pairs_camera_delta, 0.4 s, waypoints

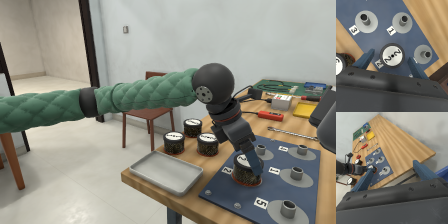R 189 46 142, 65 25 72, 58 44 -68, 110. L 193 110 508, 47 81 35, 10 34 -93, 93. Camera 340, -2 -94 -34

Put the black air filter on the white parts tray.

R: position x=+0 y=+0 z=+0 | L: position x=+1 y=+3 z=+1 rotation rx=+0.0 ry=-0.3 rz=-0.4
